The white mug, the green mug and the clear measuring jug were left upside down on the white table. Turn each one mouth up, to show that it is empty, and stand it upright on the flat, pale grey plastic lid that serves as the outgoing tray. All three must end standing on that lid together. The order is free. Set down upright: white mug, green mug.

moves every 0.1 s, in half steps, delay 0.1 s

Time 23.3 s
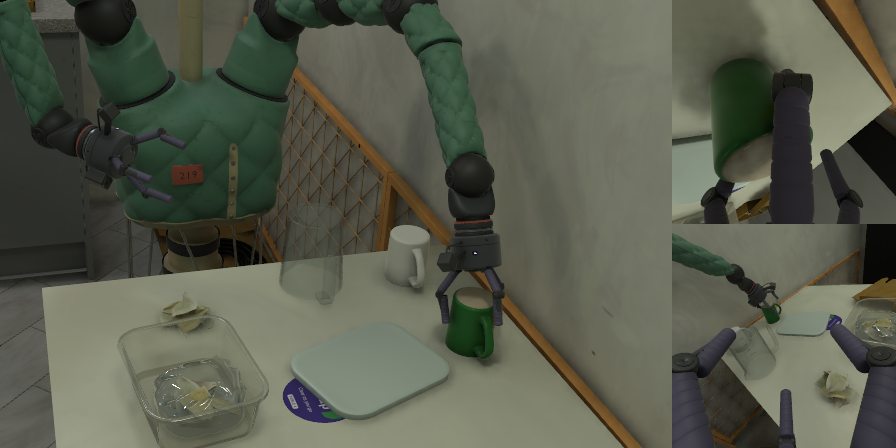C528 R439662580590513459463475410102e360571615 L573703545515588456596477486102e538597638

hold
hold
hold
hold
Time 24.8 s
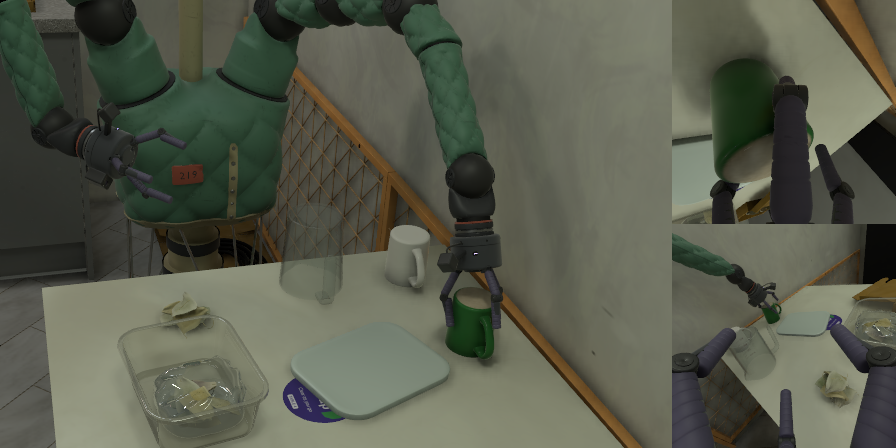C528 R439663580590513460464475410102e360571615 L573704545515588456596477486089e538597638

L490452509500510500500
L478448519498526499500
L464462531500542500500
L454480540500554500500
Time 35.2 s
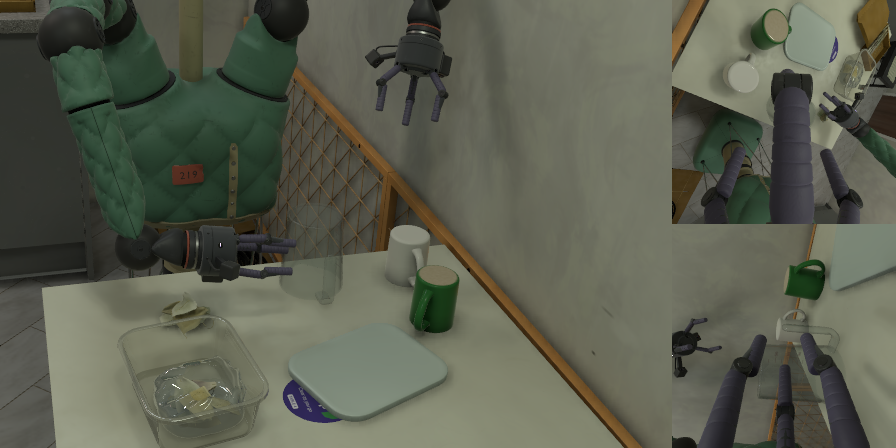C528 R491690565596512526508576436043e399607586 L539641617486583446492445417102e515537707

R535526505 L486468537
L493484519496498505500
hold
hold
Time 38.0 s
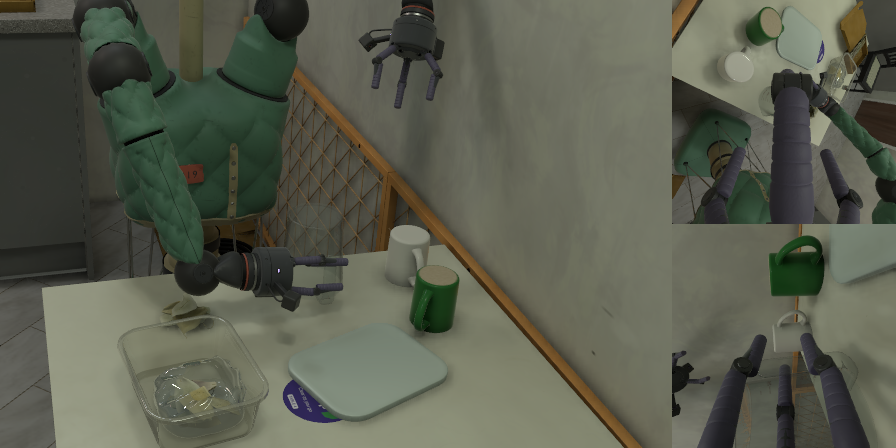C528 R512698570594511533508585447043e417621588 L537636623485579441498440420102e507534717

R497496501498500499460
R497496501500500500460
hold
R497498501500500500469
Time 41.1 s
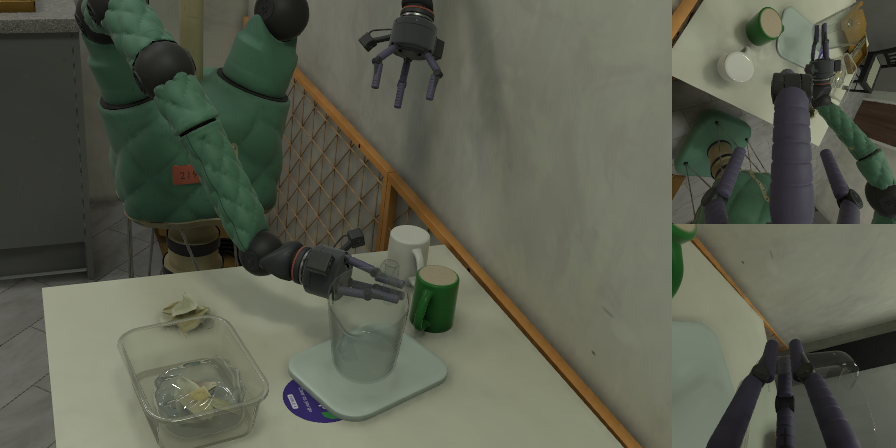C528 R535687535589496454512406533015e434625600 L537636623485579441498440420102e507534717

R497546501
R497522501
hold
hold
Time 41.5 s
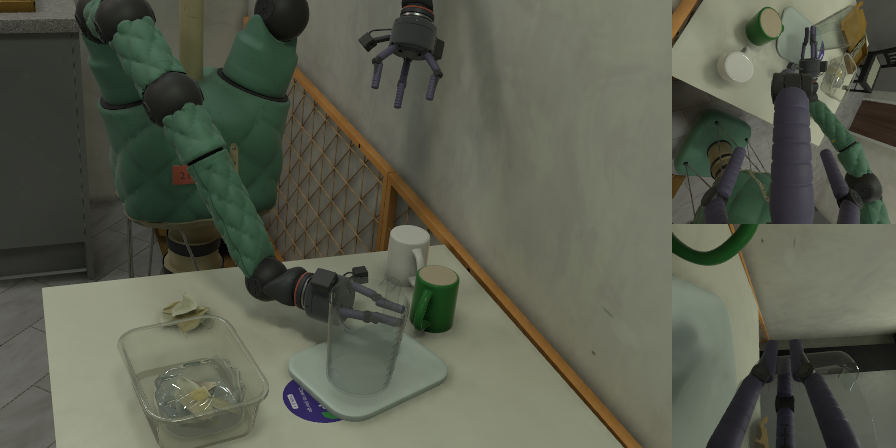C528 R535697535587492451520415549015e436637603 L537636623485579441498440420102e507534717

hold
R495512502497500501500
R492524503497502501500
R490532505
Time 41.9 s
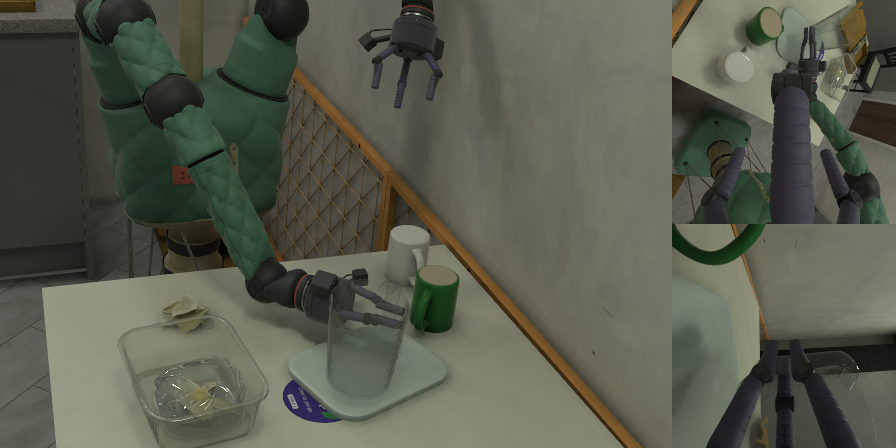C528 R535698535587492451521415549015e436638603 L537636623485579441498440420102e507534717

R490524503
R493512502
hold
R497504503
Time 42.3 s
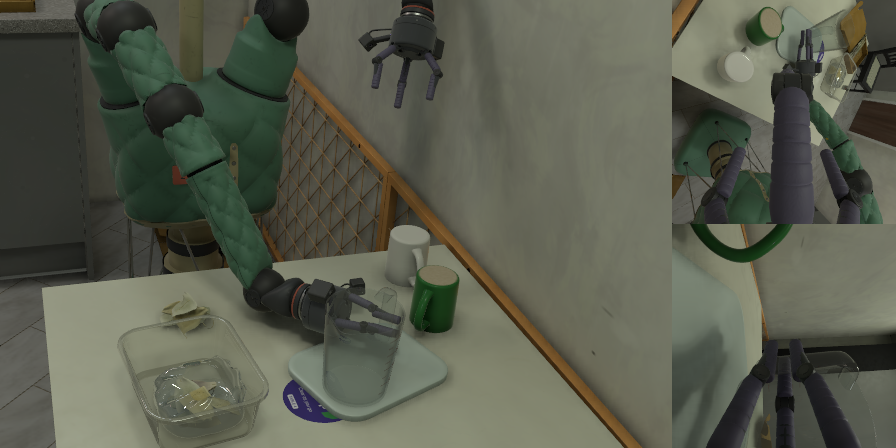C528 R534702535586491450521416550016e436642604 L537636623485579441498440420102e507534717

hold
hold
R497502501502500501527
hold
hold
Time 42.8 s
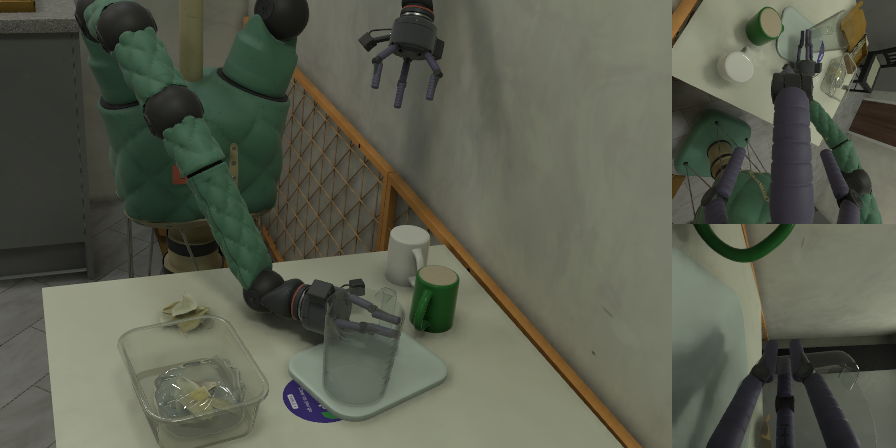C528 R534702535586491450521416551016e436643604 L537636623485579441498440420102e507534717

hold
hold
hold
R496494505
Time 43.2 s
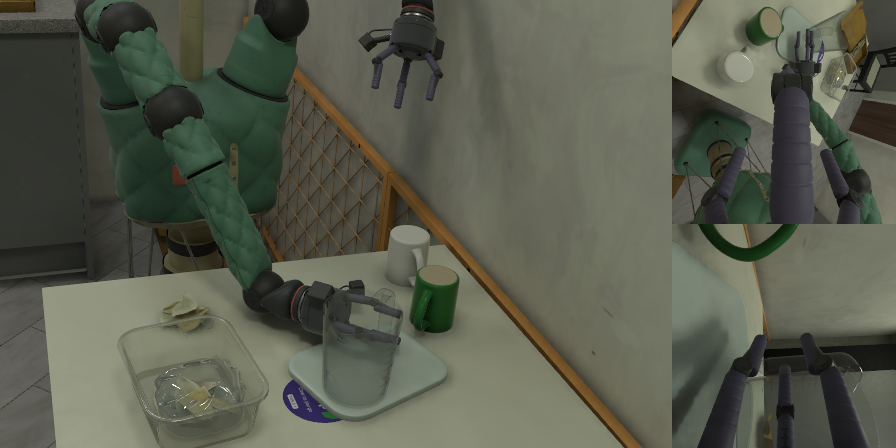C528 R534703535586492450521416550043e436643604 L537636623485579441498440420102e507534717

R477492515
R458488526504500500500
R440484539520498493500
R432478549542498486495
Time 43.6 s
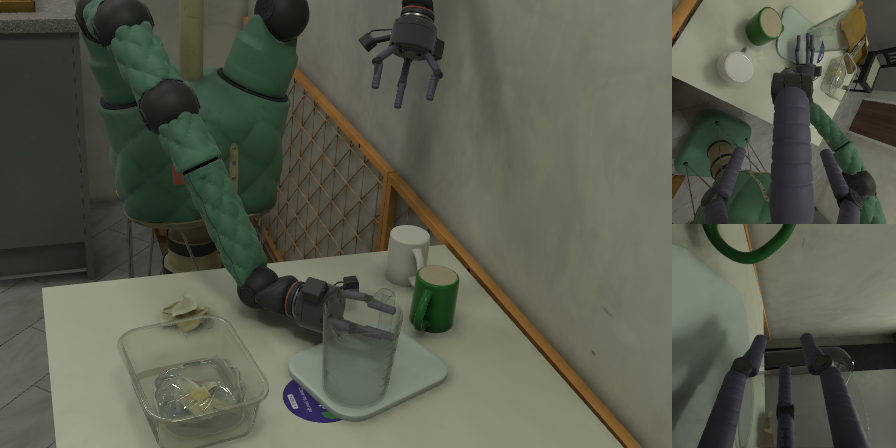C528 R530702538586493450521415549043e435640603 L537636623485579441498440420102e507534717

R438480555578498475500
R447480559611498463492
R461480562631502456500
R469482563639506451497
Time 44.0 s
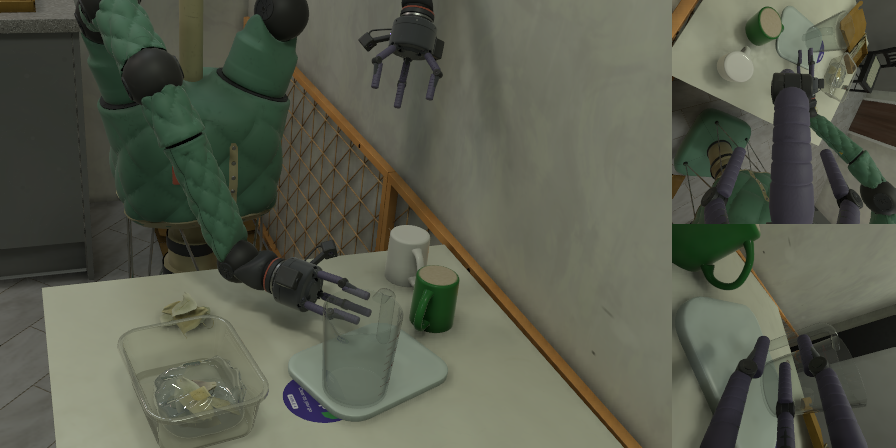C528 R521700546586503450507401507035e428626601 L537636623485579441498440420102e507534717

R484482563641512447500
R501486563639514445500
R532488555633514438500
R556494543628512434500
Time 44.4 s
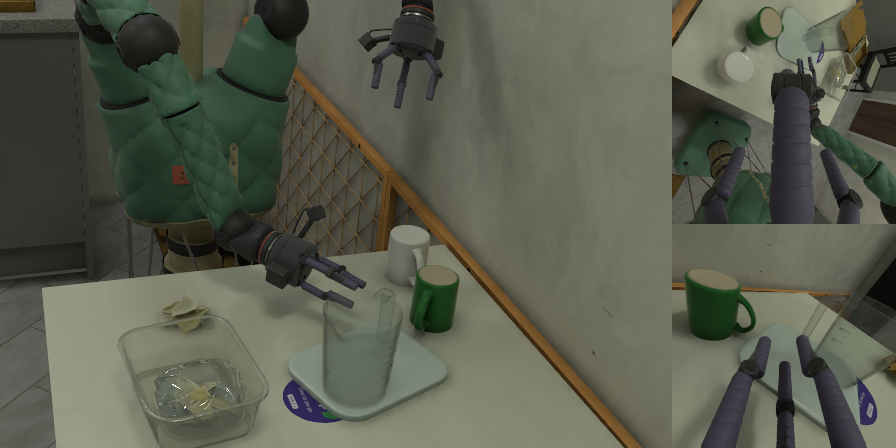C528 R519697556586516452478427436033e427612601 L537636623485579441498440420102e507534717

R566500530627514431500
R560506517629518432500
R547510507630520435500
R536514501628520440500
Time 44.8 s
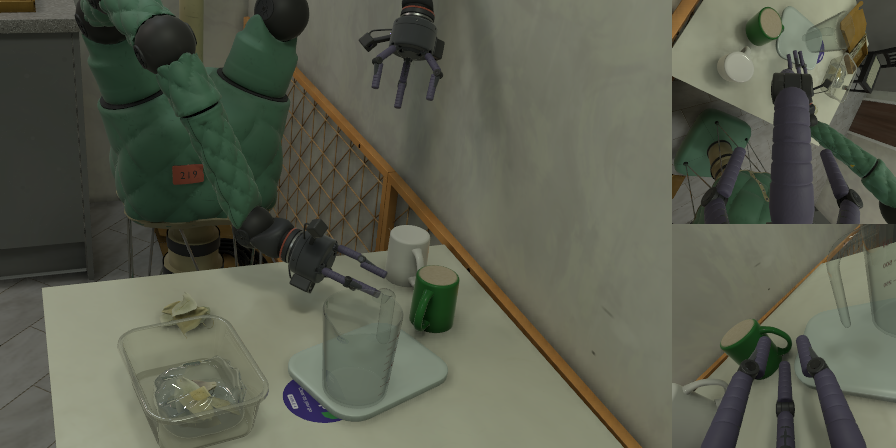C528 R529698561588516456456500410033e433612602 L537636623485579441498440420102e507534717

R530516494606518453500
R527520491578512466500
R518514492544508481500
R510508497
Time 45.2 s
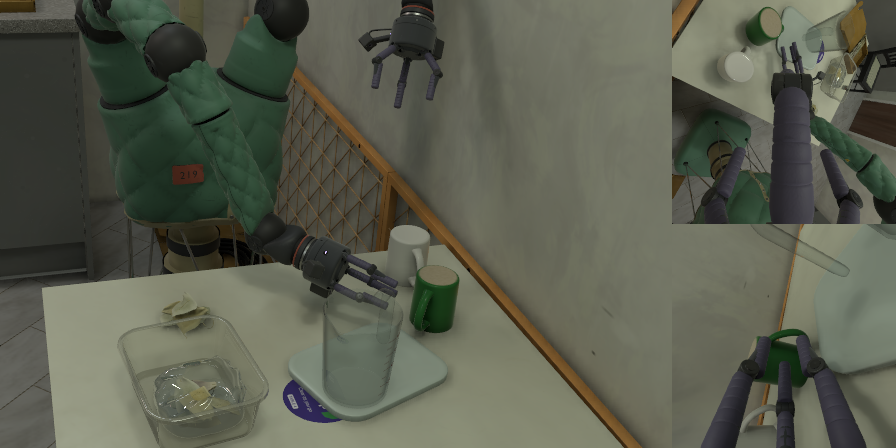C528 R535702560589517457456558432033e438616603 L537636623485579441498440420102e507534717

R503498499508502497500
hold
hold
hold
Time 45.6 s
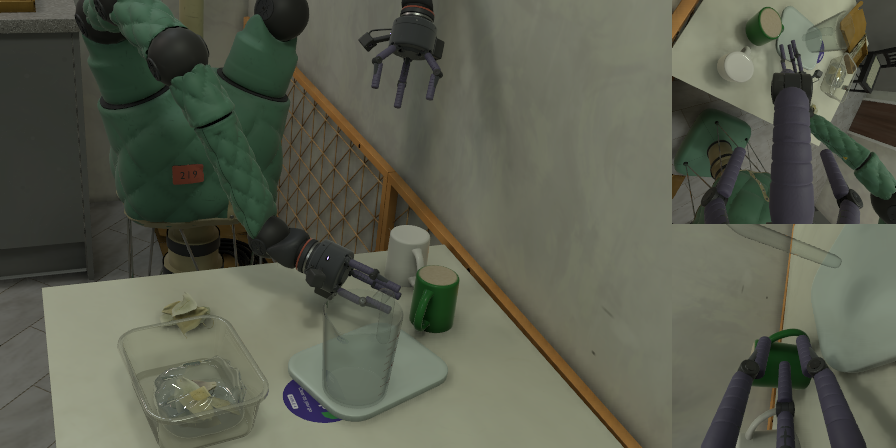C528 R536702559589518457457563436033e439617603 L537636623485579441498440420102e507534717

R511504494
R524510488500502500500
R537514482
R542514480
R540512479500502500500
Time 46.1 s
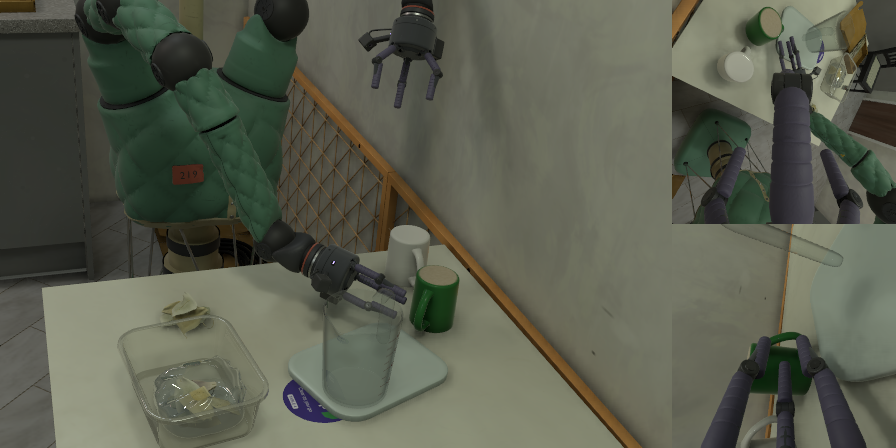C528 R539704558589518457456563436033e441620603 L537636623485579441498440420102e507534717

R538508478
R535504481
R532502484
hold
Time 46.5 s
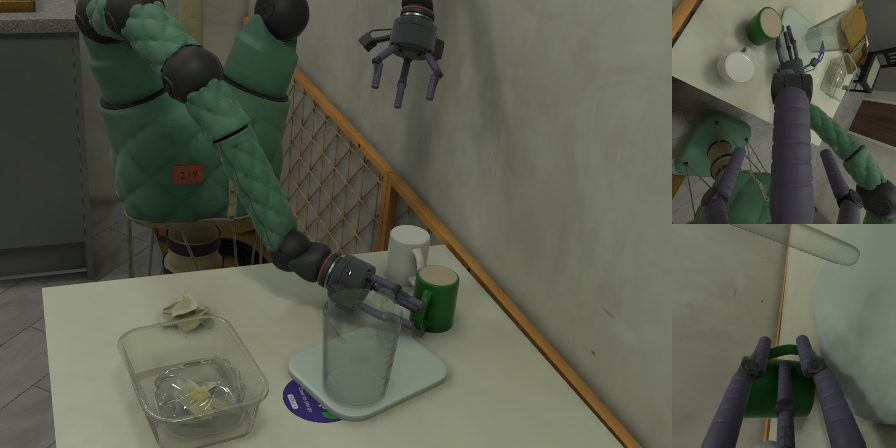C528 R546706554588518456456563436033e445626605 L537636623485579441498440420102e507534717

R508498495
hold
R498496499500500500467
hold
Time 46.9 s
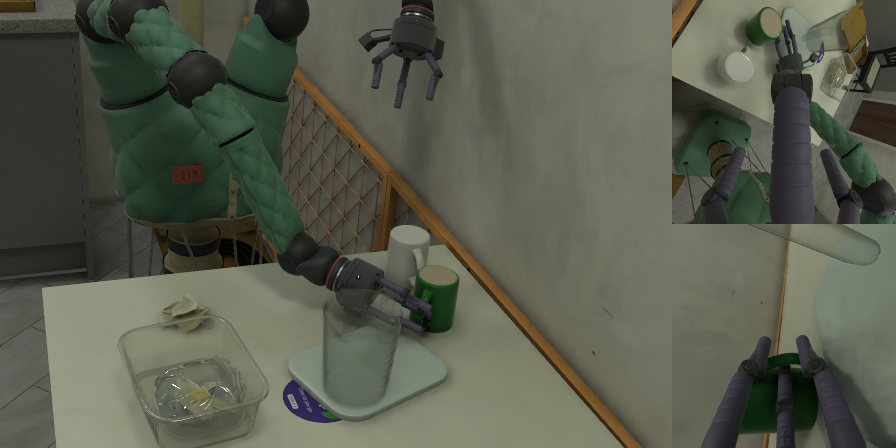C528 R549707552588518456456563436033e446628606 L537636623485579441498440420102e507534717

hold
hold
hold
hold
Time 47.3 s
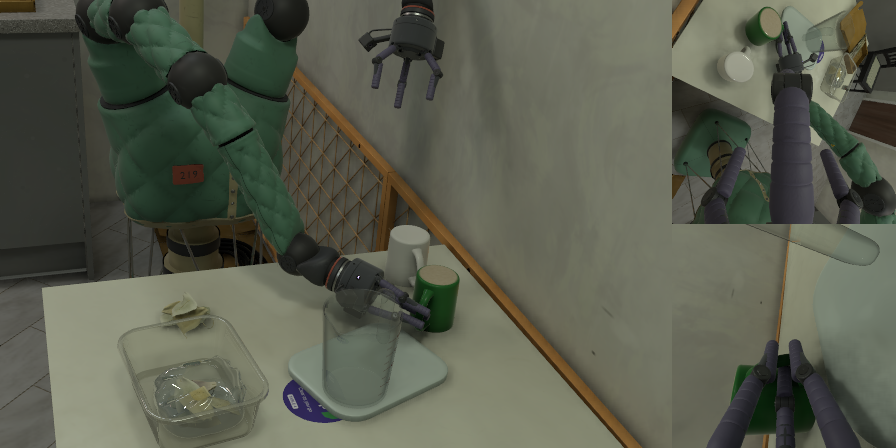C528 R549707553588518456456563436014e446628606 L537636623485579441498440420102e507534717

hold
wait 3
R499492502
hold
hold
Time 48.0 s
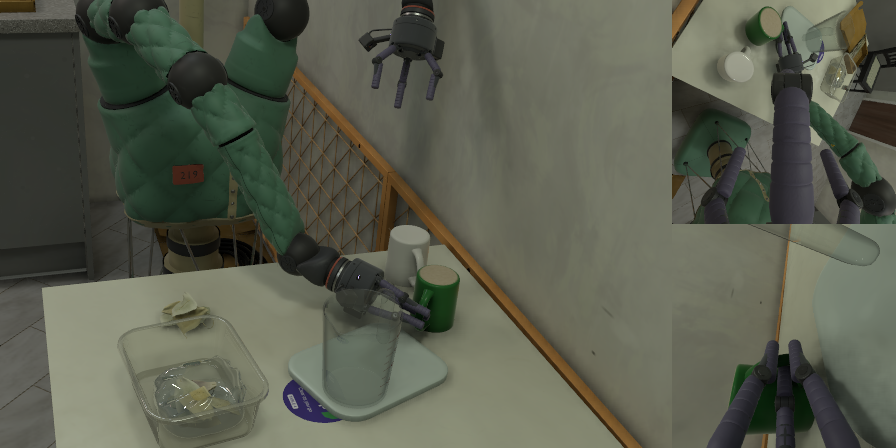C528 R549707552588518456455563436013e446628606 L537636623485579441498440420102e507534717

R497494501
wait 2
R497470501
R500446500493500502500
R506420496466494515500
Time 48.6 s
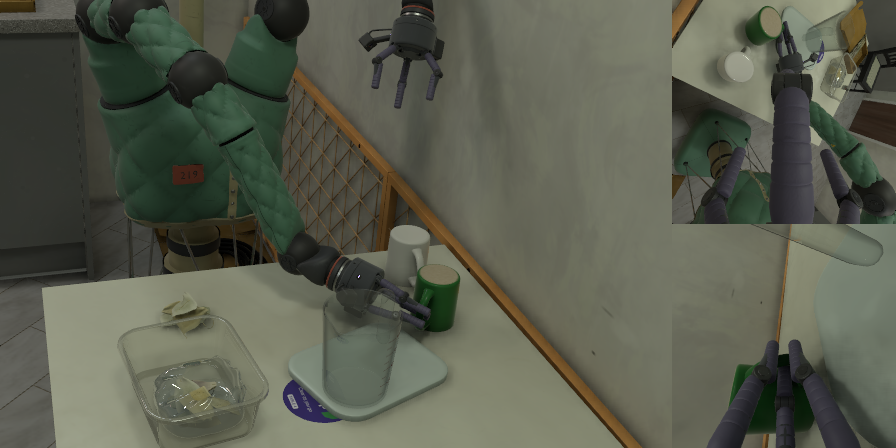C528 R549707553588518456455563436013e446627606 L537636623485579441498440420102e507534717

R516410491435488529500
R534410485409482540500
R552416475395480543500
R575430467390480545500
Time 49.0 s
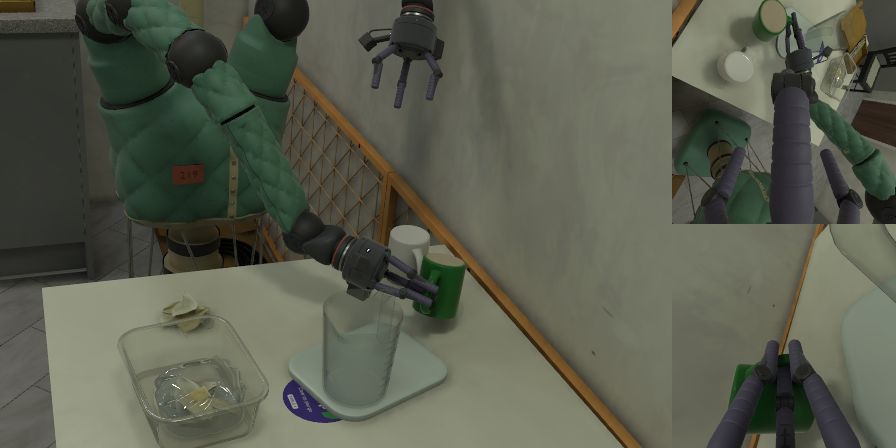C528 R551694551588517456453535419013e446618606 L537636623485579441498440420102e507534717

R591440460388482545500
R587452463388484545500
R573460472388486547500
R547470488388486547500
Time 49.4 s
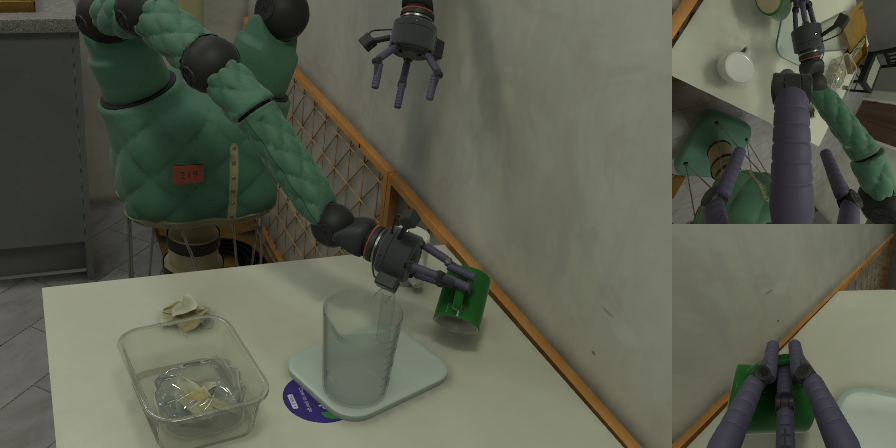C528 R565684545589513456462468413013e453623610 L537636623485579441498440420102e507534717

R527478502387486548500
R506488511387488548500e506524513
R493500519386488550500e498516510 Le509496493
R479510520386490550500e490514509
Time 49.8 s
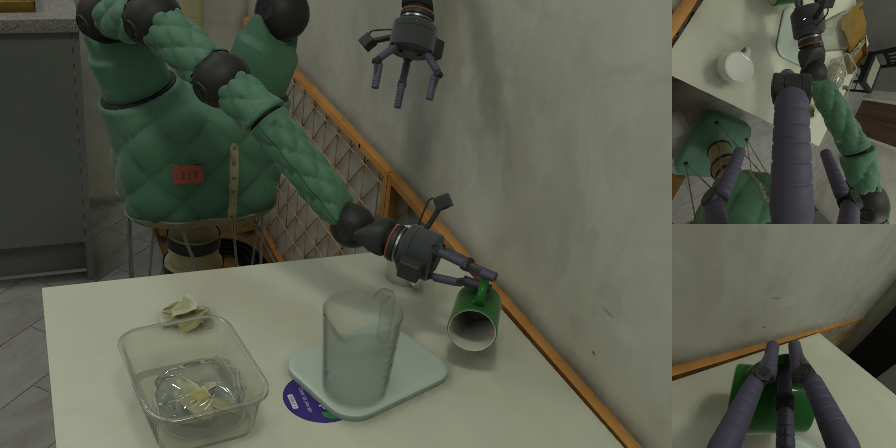C528 R572681543589509456484415450013e456629613 L537636623485579441498440420102e507534717

R469522518386490550500e484522507
R459532512386490550500e477528504
R450540507386490550500e472532500
R442546499389492549500
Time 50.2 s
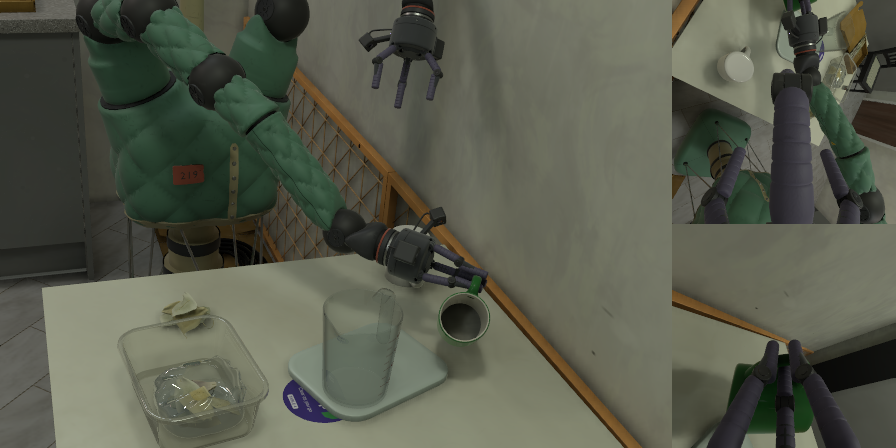C528 R568685546589507456513402512013e453631614 L537636623485579441498440420102e507534717

R443552493397494546500
R455556493427496534500
R472556496458498520500
R487538499
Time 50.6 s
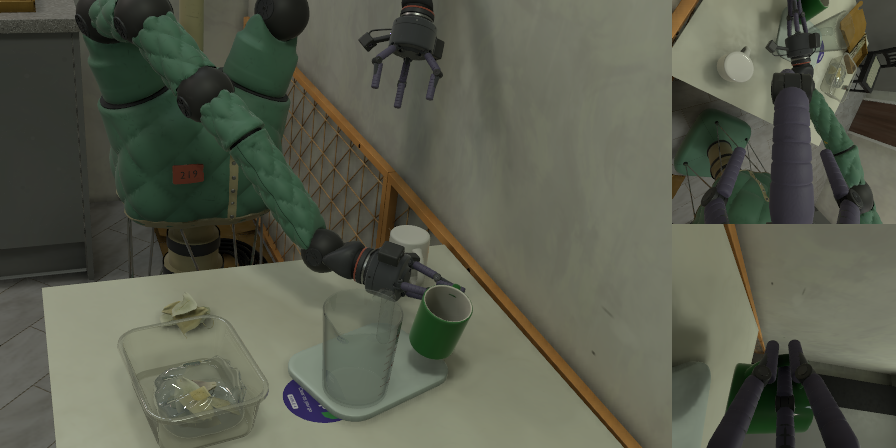C528 R559694545590504456534430563013e448638614 L537636623485579441498440420102e507533716

hold
R497502503
hold
hold
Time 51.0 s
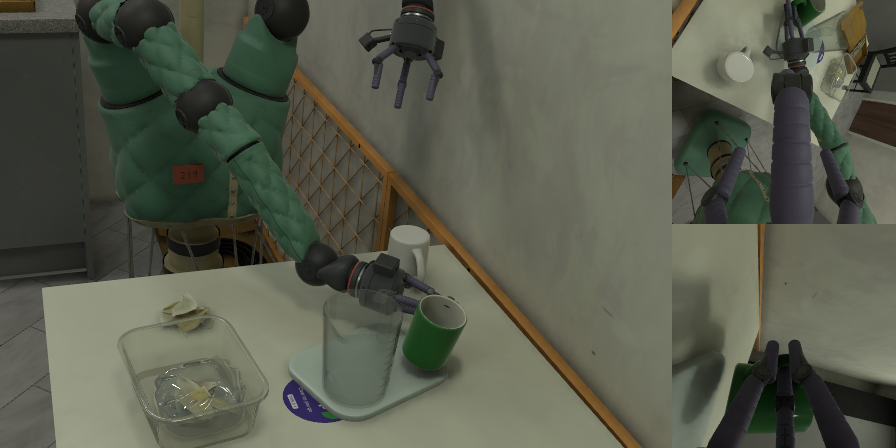C528 R558699545590505456536436567013e448643614 L537636623485579441498440420102e507533716

R497496501497500501500
R497498501
R497508503496500500500
R493520506
R489526506
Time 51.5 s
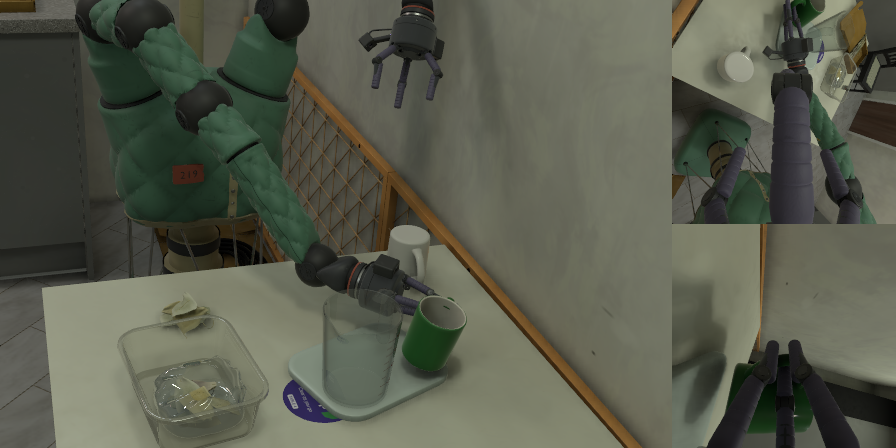C528 R558700545590505456537437568013e448643614 L537636623485579441498440420102e507533716

R486522508
R484516507499500497500
R484512507
hold
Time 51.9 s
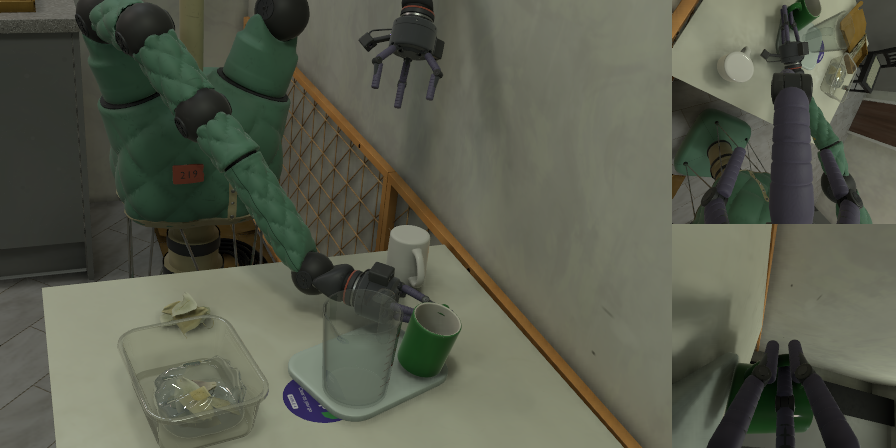C528 R557704546590503456536437569013e448647615 L537636623485579441498440420102e507533716

R492510505504500501500
R494506504
hold
hold
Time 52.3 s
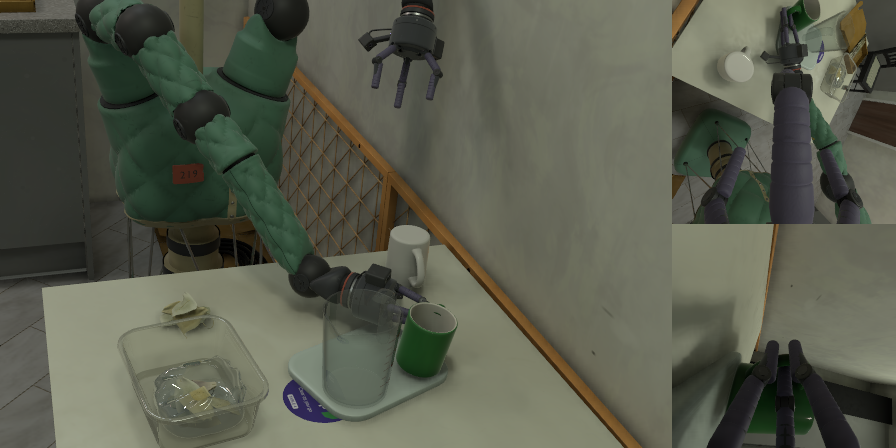C528 R556705546590502457535437569013e447648615 L537636623485579441498440420102e507533716

hold
R497504503504500501519
hold
hold
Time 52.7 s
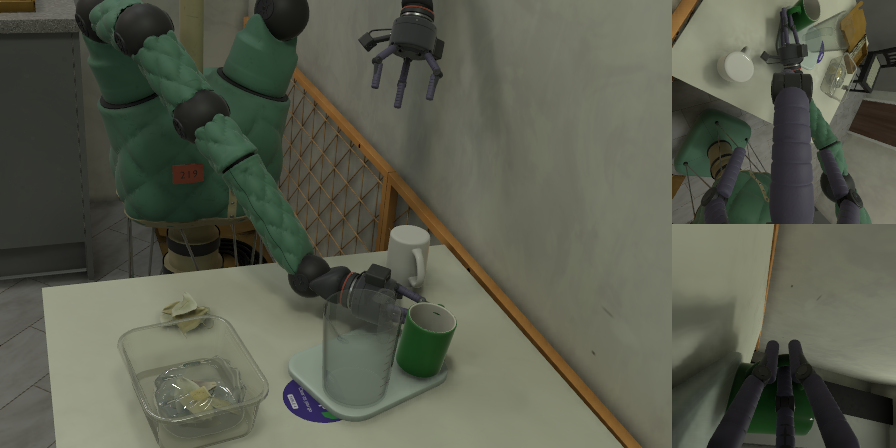C528 R556705546590502457535437569013e447648615 L537636623485579441498440420102e508533716

hold
hold
hold
R486494508
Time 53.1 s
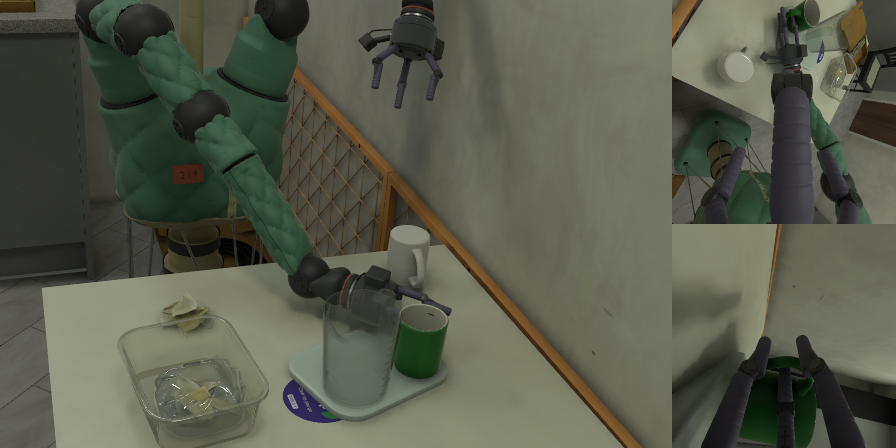C528 R556706546590504457535436568032e447648615 L537636623485579441498440420102e507533716

R466490517
R446486528510500495500
R432482538528496489500
R432482542555490479500
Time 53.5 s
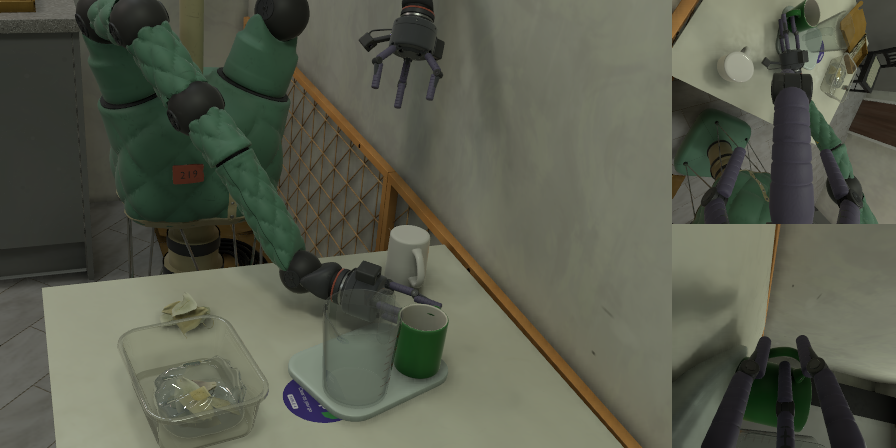C528 R550705549590504457535434567032e444644614 L537636623485579441498440420102e507533716

R440482543587484469500
R452484546613480462500
R459484546630480464500
R462484549636480469500
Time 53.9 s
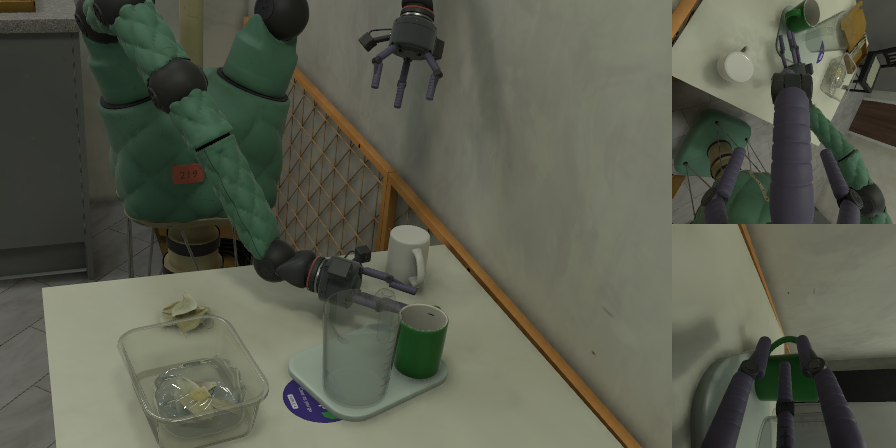C528 R541703556594507467517406529032e437633609 L537636623485579441498440420102e507533716

R463484552639480474500
R468482556639482479500
R474482563641482486500
R480482567638480491500
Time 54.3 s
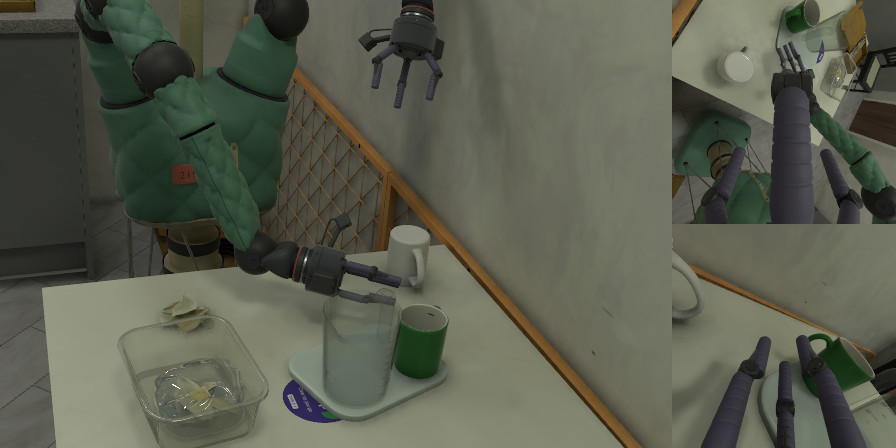C528 R536701565598512485504410456032e432624603 L537636623485579441498440420102e507533716

R490484569636480499500
R498488566631480506500
R504494555628482513500
R509498544624482518500
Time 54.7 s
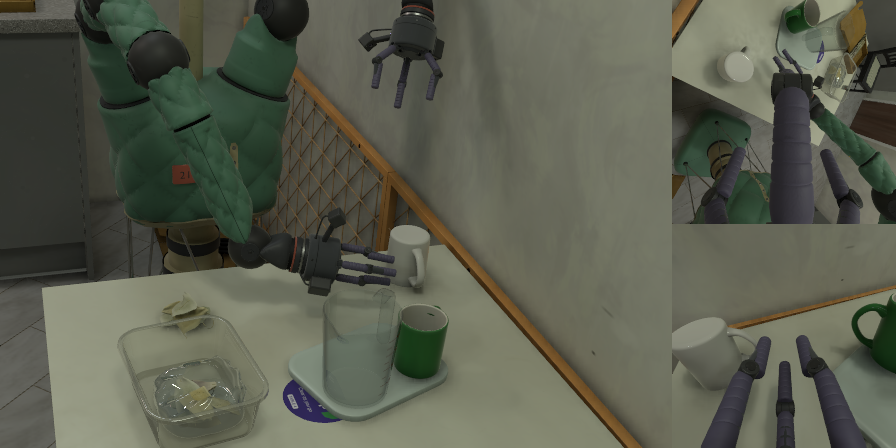C528 R535699575599515505510465407032e431618599 L537636623485579441498440420102e507533716

R510502534620484523500
R510506525618486528500
R509510521612488532500
R513514516591490531500
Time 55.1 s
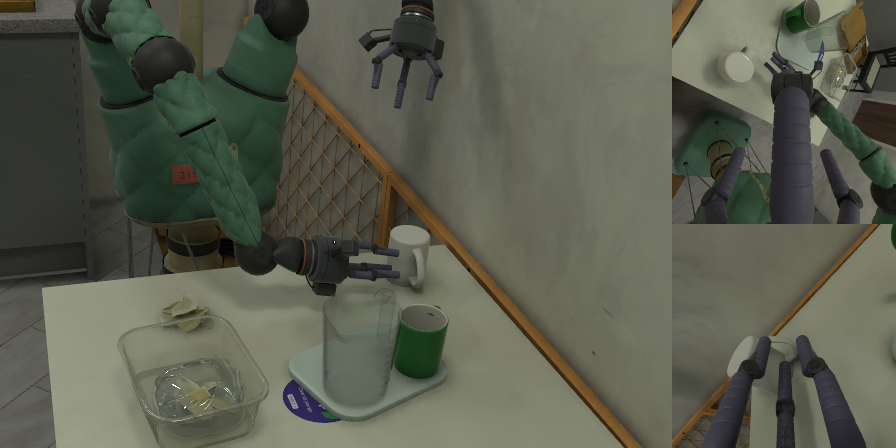C528 R537700581595517525518533407032e433620597 L537636623485579441498440420102e507533716

R516518515565492525500
R513512509537496514500
R506506507
hold
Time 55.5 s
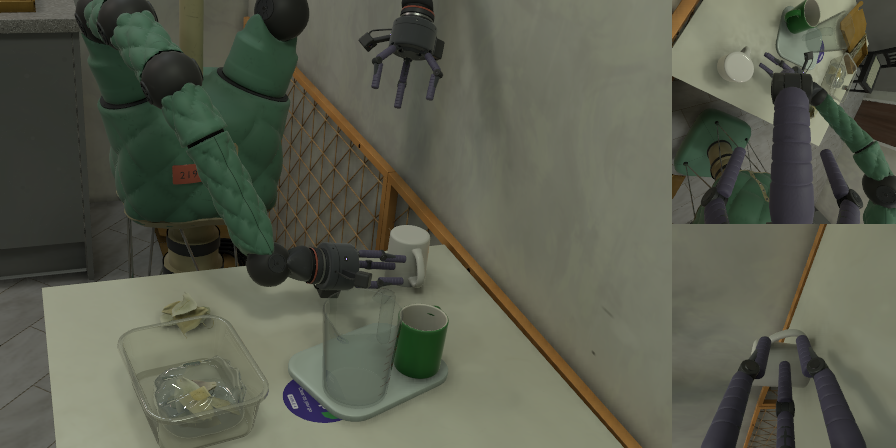C528 R539703583592518535515566426032e437626597 L537636623485579441498440420102e507533716

hold
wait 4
R499498502
hold
hold
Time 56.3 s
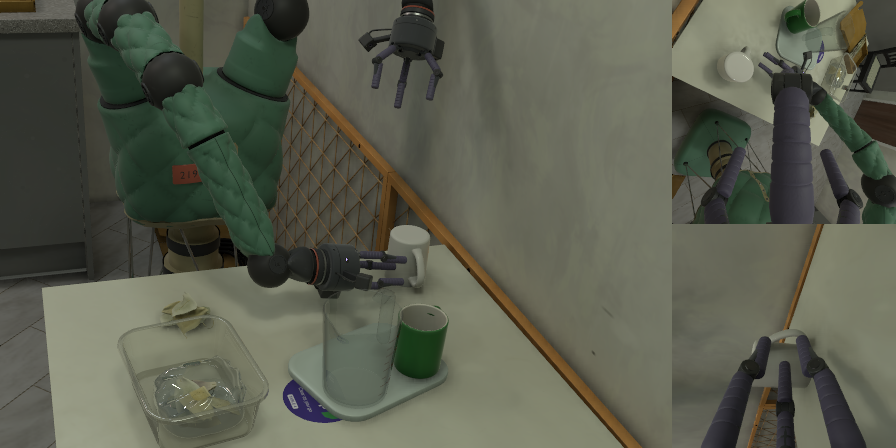C528 R539703583592518535515567427032e437626597 L537636623485579441498440420102e507533716

hold
R517506506500502500500
R537514514502504501500
R552518520
R556516522500504500500
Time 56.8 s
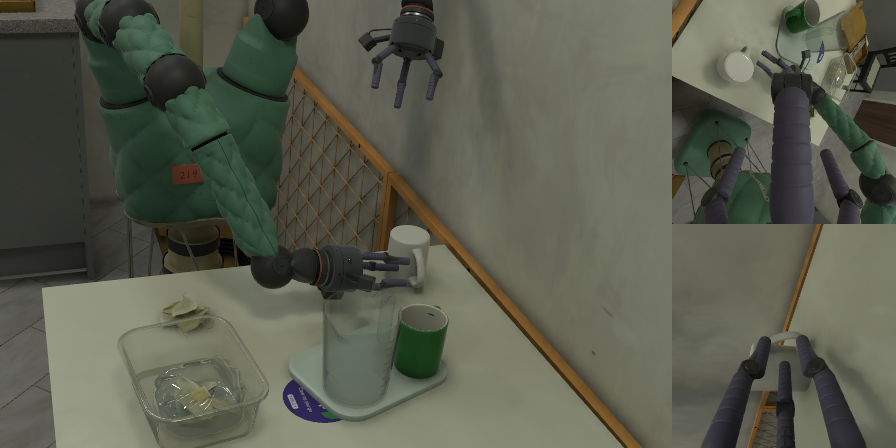C528 R542704583592518535515567427032e439628598 L537636623485579441498440420102e507533716

R552512520
R545508517
R531502514
hold
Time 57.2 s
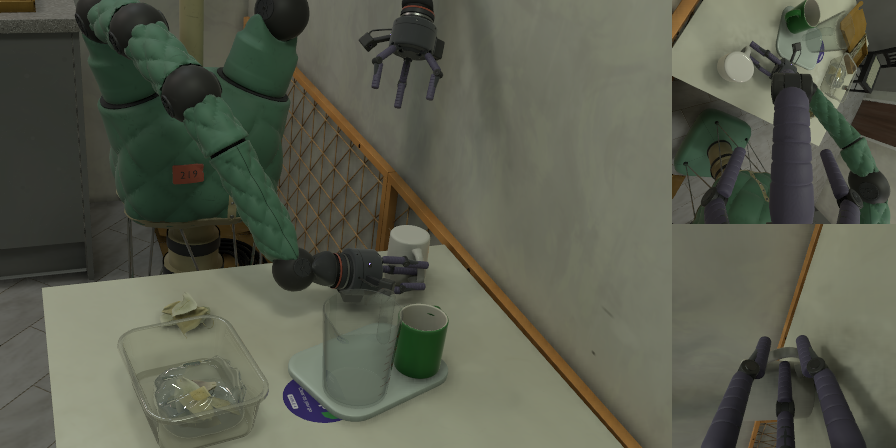C528 R551707587592518534513567427032e445633602 L537636623485579441498440420102e507533716

hold
R499496502500500500468
hold
hold
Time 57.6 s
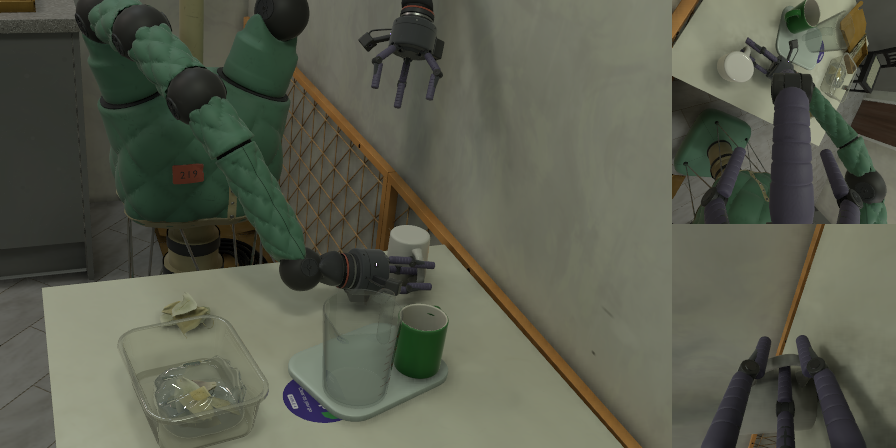C528 R553707587592518533513567427032e446634603 L537636623485579441498440420102e507533716

hold
hold
hold
hold
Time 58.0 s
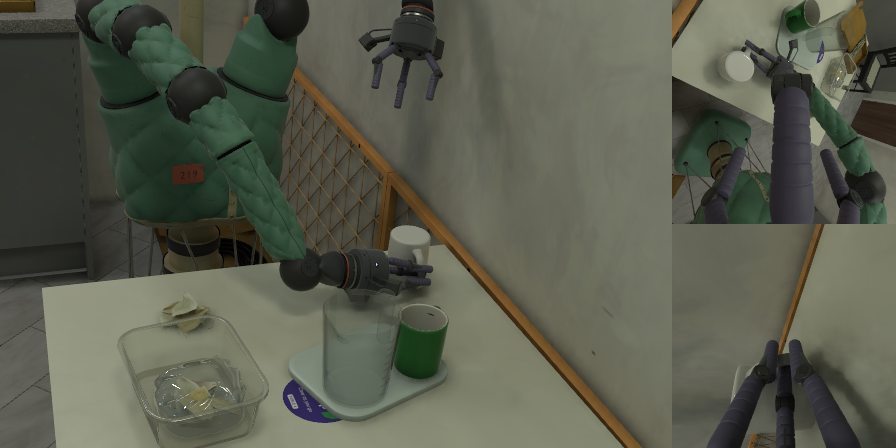C528 R553708587592518533513567427014e446634603 L537636623485579441498440420102e507533716

hold
R497470501
R496446500495502496500
R495424496470508488500
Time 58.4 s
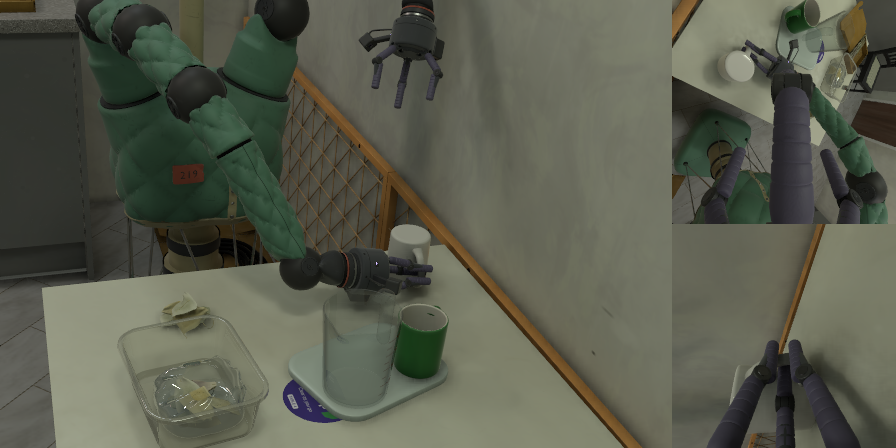C528 R553706587593518533513567427013e446634603 L537636623485579441498440420102e507533716

R490416494440514477500
R486416492416516472500
R481422493405518474500
R478430491397516477500e481424510
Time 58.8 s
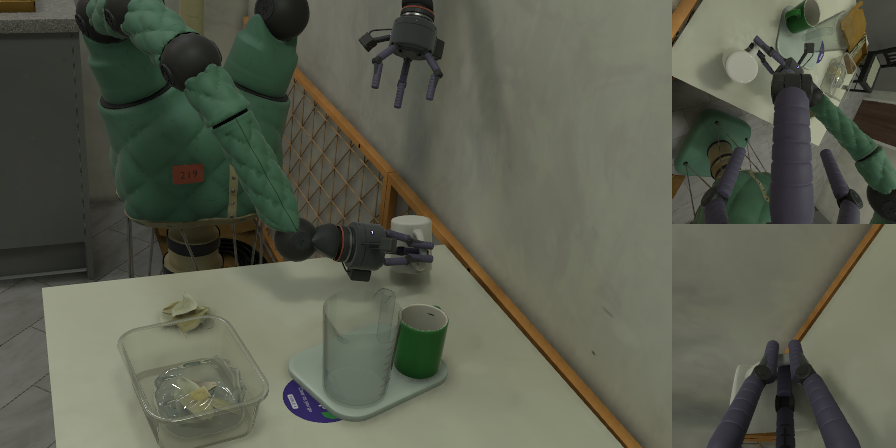C528 R552694586597516520513537408013e444619603 L537636623485579441498440420102e507533716

R476438491391516482500
R473446487385514486500
R472456483381514491500
R471466480378512494500
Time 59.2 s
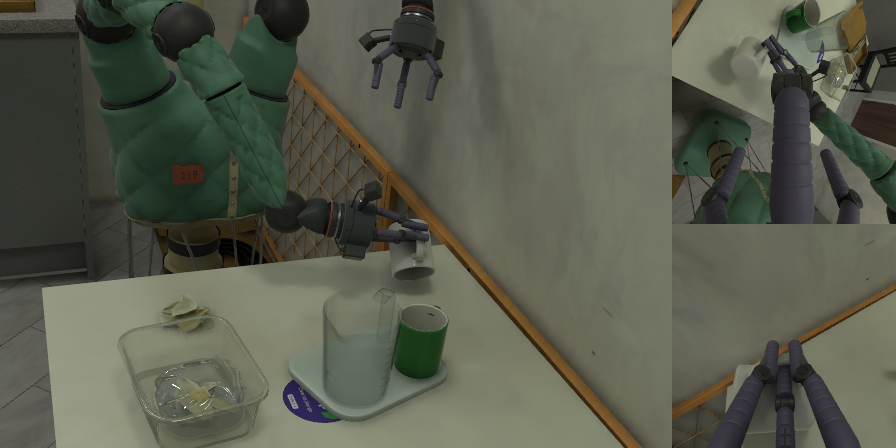C528 R548684584599513502505475403013e441607605 L537636623485579441498440420102e507534716

R474478479377510497500
R477488481375508501500
R479498483376508506500
R482506485375506507500
